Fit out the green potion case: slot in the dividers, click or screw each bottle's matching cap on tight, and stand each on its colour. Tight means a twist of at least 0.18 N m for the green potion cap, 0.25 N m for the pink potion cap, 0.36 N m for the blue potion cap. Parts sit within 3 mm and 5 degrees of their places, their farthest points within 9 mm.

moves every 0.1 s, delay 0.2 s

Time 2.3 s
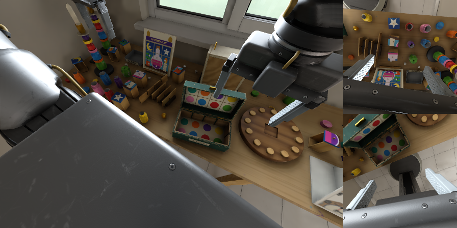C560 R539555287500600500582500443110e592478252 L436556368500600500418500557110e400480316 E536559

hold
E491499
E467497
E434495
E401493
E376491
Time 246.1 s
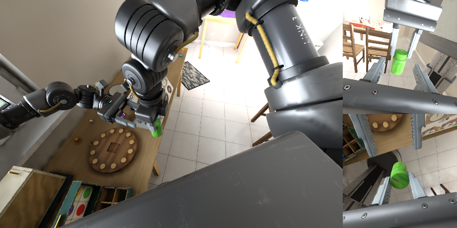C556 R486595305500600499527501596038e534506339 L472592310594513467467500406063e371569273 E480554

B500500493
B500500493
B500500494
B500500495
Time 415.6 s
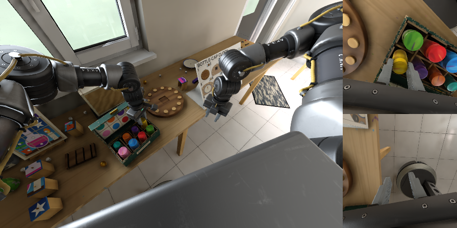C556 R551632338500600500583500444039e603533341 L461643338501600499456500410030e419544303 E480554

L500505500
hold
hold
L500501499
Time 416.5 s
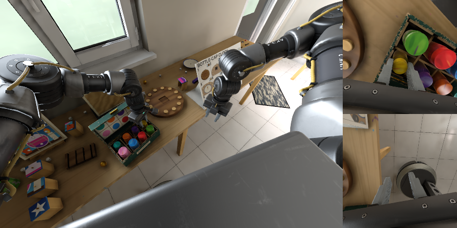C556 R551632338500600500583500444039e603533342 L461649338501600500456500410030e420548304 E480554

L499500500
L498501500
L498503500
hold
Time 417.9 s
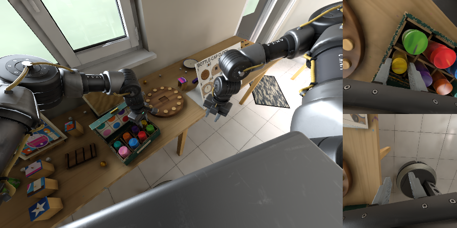C556 R551632338500600500583500444039e603533342 L460649338501600500456501410037e419548304 E480554

L501464500
L505455496
L509450492
L511451490
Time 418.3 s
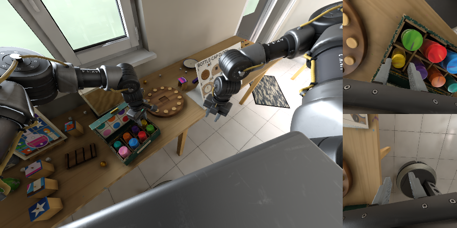C556 R551632338500600500583500444039e603533341 L461641337501600500456500410037e418543303 E480554

L511455490500500501500
L509464492
L506474494
L503485496
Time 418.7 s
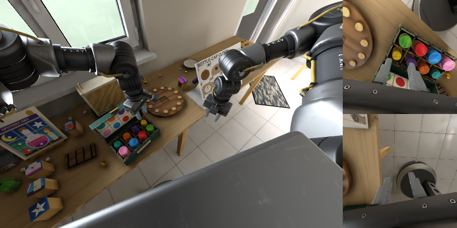C556 R551632338500600500583500444039e603533342 L464622334501600500456500410037e418529301 E480554

hold
hold
hold
L502507499500495500503
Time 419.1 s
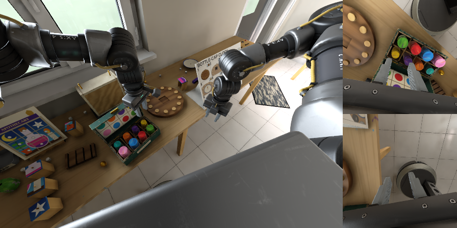C556 R551632338500600500583500444039e603533342 L466614333500600500456500410037e419524300 E480554

L504514497500489500508
L507524495500482500500
L508531494500477500503
L508534493500475500500
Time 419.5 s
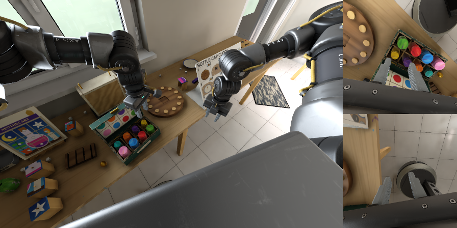C556 R551632338500600500583500444039e603533342 L467618332500600500466500406045e419528301 E480554

L507532493500475500500
L506525494500480500500
L504517496501487500500
L502508499501494500500
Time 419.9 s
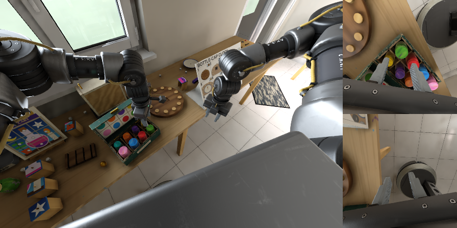C556 R551632338500600500583500444039e603533341 L470631329500600499499499400048e421539303 E480554

L500503500500498500500
hold
hold
hold
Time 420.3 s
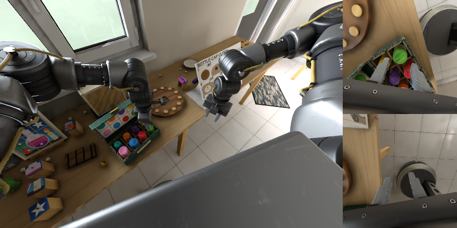C556 R551632338500600500583500444039e603533341 L471634329500600500507500400048e421541304 E480554

L500508499
L500517499
L500524499
L500526500
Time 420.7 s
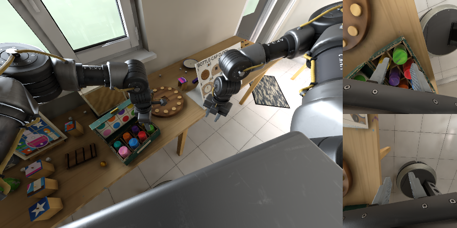C556 R551632338500600500583500444039e603533342 L471636329500600500507500400048e421542304 E480554

L500521500
L500514499501500500500
hold
hold
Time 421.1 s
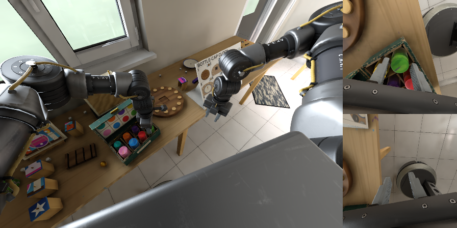C556 R551632338500600500583500444039e603533341 L471645329500600500507500400048e422549304 E480554

L500500500
L500500500500500500460
L500500500500500500460
L500500500500500500460
L500500500500500500490
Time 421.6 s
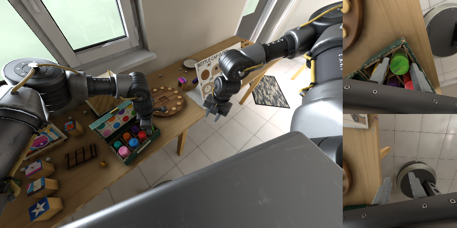C556 R551632338500600500583500444039e603533341 L471647329500600500507500400048e422550304 E480554

L500500500500500500490
L500500500500500500490
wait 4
L500498500
L501497501
L501499502
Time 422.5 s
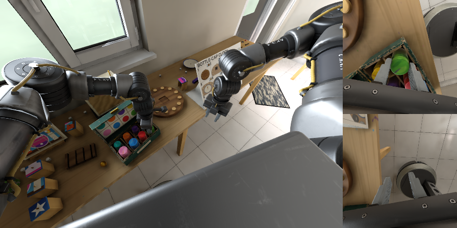C556 R551632338500600500583500444039e603533342 L471647329500600500507500400038e422550304 E480554

L501503501
hold
hold
L500501500
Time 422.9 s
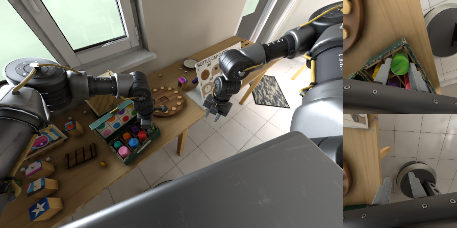C556 R551632338500600500583500444039e603533342 L472647329500600500507500400038e423550304 E480554

hold
hold
L500501500500500500510
L500501500500500500507
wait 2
L500495500
L500486499
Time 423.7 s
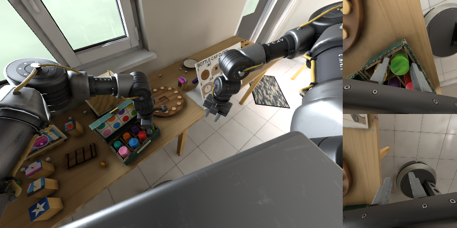C556 R551632338500600500583500444039e603533342 L472647329500600500507500400045e423550304 E480554

L498477499
L497471498
L490473498500503500500
L479481499500508500500
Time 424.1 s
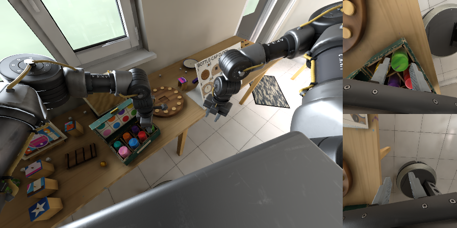C556 R551632338500600500583500444039e603533341 L471642329500600500507500400045e422547304 E480554

L468489499500512500497
L460494499499515500500
L461497499499514500500
L471501499499511500500
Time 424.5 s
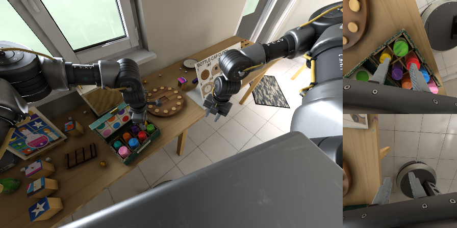C556 R551632338500600500583500444039e603533341 L462633328500600501495501400045e411539301 E480554

L483502499500507500500
hold
L498500500
hold
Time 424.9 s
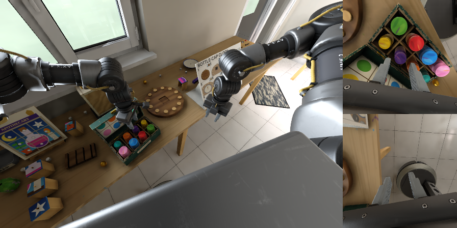C556 R551632338500600500583500444039e604533342 L452633328500600500482500402042e405538299 E480554

hold
L499508499
L499517498
L499525498
L499527499
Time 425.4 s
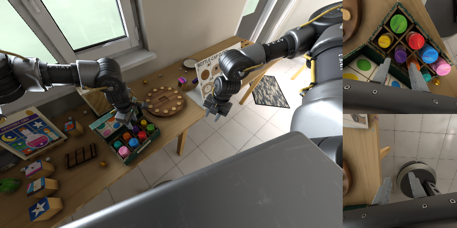C556 R551632338500600500583500444039e603533342 L451634328500600500481500402042e405539299 E480554

L500522500
L500515500
L500507500
hold
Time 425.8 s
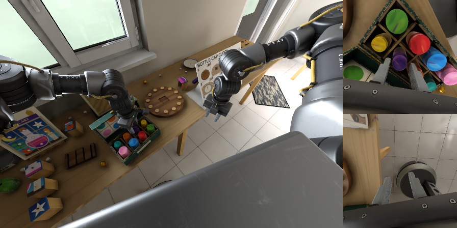C556 R551632338500600500583500444039e603533341 L451644327500600500481500402042e405546299 E480554

hold
L500500499500499500460
L500500500500499500460
L500500500500500500460
hold
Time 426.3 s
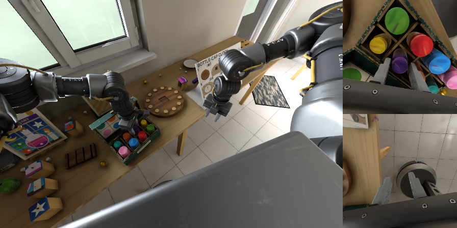C556 R551632338500600500583500444039e603533341 L451646327500600500482500402042e405547300 E480554

L500499499500500500490
L500499500500500500490
L500500500500500500490
L500500500
hold
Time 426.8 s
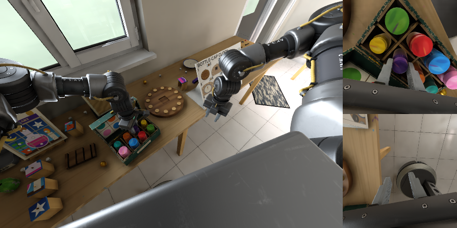C556 R551632338500600500583500444039e603533342 L451646327500600500482500402031e405547300 E480554

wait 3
L501498500
L501497501
L502500502
L501503501
hold
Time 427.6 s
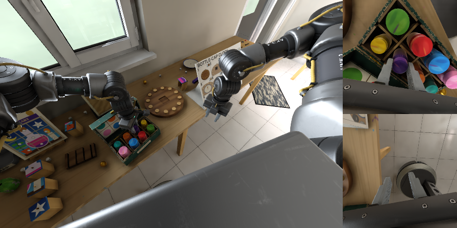C556 R551632338500600500583500444039e603533341 L451645328500600500482500402031e406547300 E480554

L500501500
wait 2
L500501500500500500510
L500501500500500500508
hold
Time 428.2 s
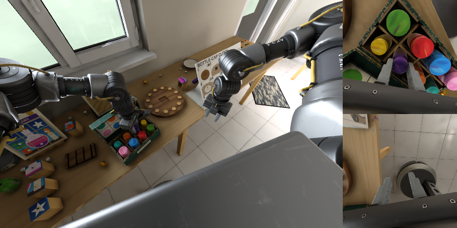C556 R551632338500600500583500444039e603533342 L452646328500600500482500402031e406548300 E480554

hold
L500495500
L499487500
L499476499
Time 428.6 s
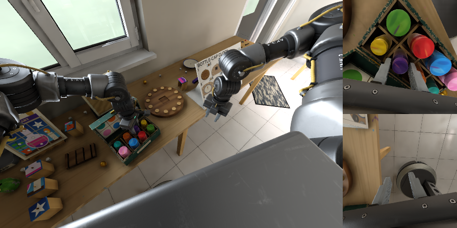C556 R551632338500600500583500444039e603533341 L452646328500600500482500402039e406547300 E480554

L500467497e497473497
L503458495
L507452491
L510452489
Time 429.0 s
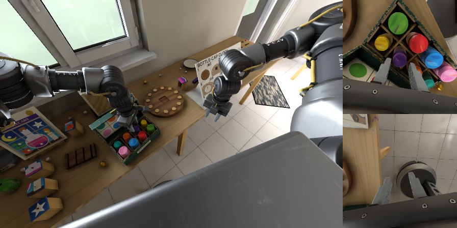C556 R551632338500600500583500444039e603533341 L452638327500600500482500402039e405541299 E480554

L511457490e506461493
L509466492e509463493
L507475494
L504485496
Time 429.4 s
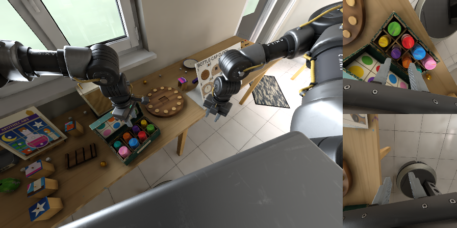C556 R551632338500600500583500444039e603533342 L455620324500600500482500402039e406527297 E480554

L501494499
hold
hold
hold
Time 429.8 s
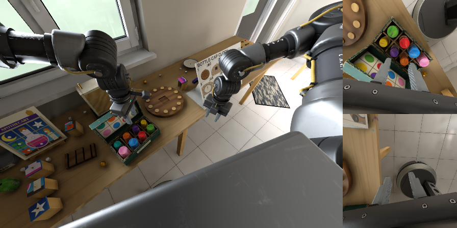C556 R551632338500600500583500444039e603533342 L457612322500600500482500402039e407519295 E480554

hold
hold
R500500500500500500540 L500500500500500500540
R500500500500500500540 L500500500500500500540
R500500500500500500540 L500500500500500500540
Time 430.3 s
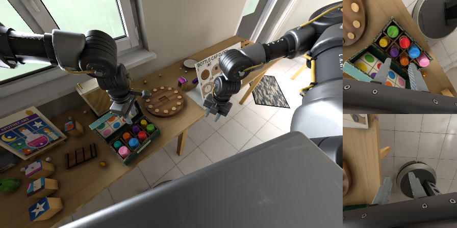C556 R551632338500600500583500444039e603533341 L457612322500600500482500402039e407519295 E480554

R500500500500500500540 L500499499500500500540
R500500500500500500540 L500499499500500500540
R500499499500500500537 L500500500500500500532
hold
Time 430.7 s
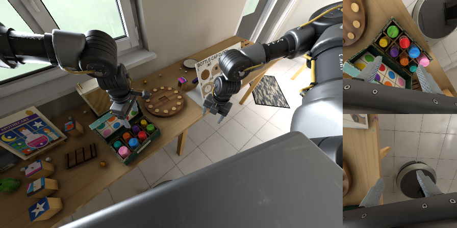C556 R551632338500600500583500444080e603533341 L457612322500600500482500402085e407519295 E480554

R500500500
hold
hold
hold
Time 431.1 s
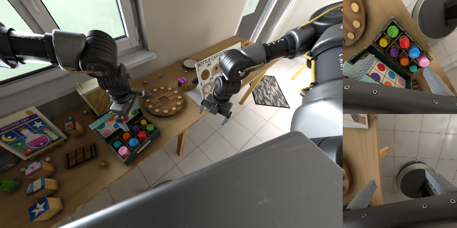C556 R551632338500600500583500444110e603533341 L457612322500600500482500402110e407519295 E480554

hold
hold
hold
hold
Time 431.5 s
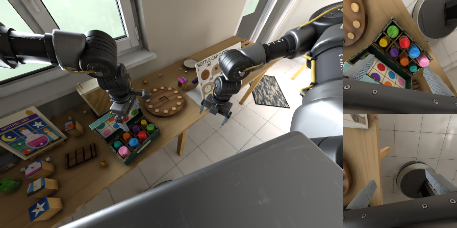C556 R551632338500600500583500444110e604533341 L457612322500600500482500402110e407519295 E480554

hold
hold
hold
hold
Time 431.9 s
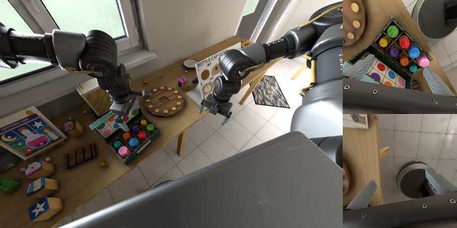C556 R551632338500600500583500444110e603533341 L457612322500600500482500402110e407519295 E480554

done
